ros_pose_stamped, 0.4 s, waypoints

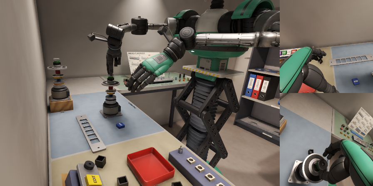R 524 -167 235, 0 0 -100, -25 -97 0, 38, tips 15 20 124, 23 73 125, 6 73 125, -10 40 66, -21 39 60. L 506 135 251, 13 -46 -88, -97 -26 0, 96, tips 15 12 123, 21 -106 124, 4 -106 125, -13 -107 122, -28 -104 102. Base. Camera 798 660 408, -46 -83 -31, -88 47 5
right_pose: {position: {x: 0.5244, y: -0.1671, z: 0.2354}, orientation: {x: -0.992, y: 0.128, z: 0.000, w: 0.000}}
right_gripper: {position: 0.0377}
right_thumb: {thumb_x: 0.0147, thumb_y: 0.0205, thumb_z: 0.1242}
right_index: {index_x: 0.0233, index_y: 0.0732, index_z: 0.1252}
right_middle: {middle_x: 0.0060, middle_y: 0.0730, middle_z: 0.1249}
right_ring: {ring_x: -0.0098, ring_y: 0.0400, ring_z: 0.0663}
right_little: {little_x: -0.0213, little_y: 0.0391, little_z: 0.0597}
left_pose: {position: {x: 0.5062, y: 0.1346, z: 0.2514}, orientation: {x: 0.769, y: -0.589, z: 0.198, w: 0.150}}
left_gripper: {position: 0.0960}
left_thumb: {thumb_x: 0.0150, thumb_y: 0.0120, thumb_z: 0.1231}
left_index: {index_x: 0.0211, index_y: -0.1056, index_z: 0.1242}
left_middle: {middle_x: 0.0040, middle_y: -0.1062, middle_z: 0.1253}
left_ring: {ring_x: -0.0125, ring_y: -0.1069, ring_z: 0.1215}
left_little: {little_x: -0.0282, little_y: -0.1044, little_z: 0.1022}
base: {forward: 0.0000, left: 0.0000, turn_left: 0.000}

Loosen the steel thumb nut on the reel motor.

right_pose: {position: {x: 0.5238, y: -0.1666, z: 0.2243}, orientation: {x: -0.991, y: 0.137, z: 0.001, w: 0.000}}
right_gripper: {position: 0.0379}
right_thumb: {thumb_x: 0.0149, thumb_y: 0.0203, thumb_z: 0.1242}
right_index: {index_x: 0.0233, index_y: 0.0734, index_z: 0.1252}
right_middle: {middle_x: 0.0059, middle_y: 0.0732, middle_z: 0.1250}
right_ring: {ring_x: -0.0099, ring_y: 0.0409, ring_z: 0.0663}
right_little: {little_x: -0.0206, little_y: 0.0392, little_z: 0.0598}
left_pose: {position: {x: 0.5062, y: 0.1346, z: 0.2519}, orientation: {x: 0.769, y: -0.590, z: 0.198, w: 0.150}}
base: {forward: 0.0001, left: -0.0002, turn_left: 0.000}
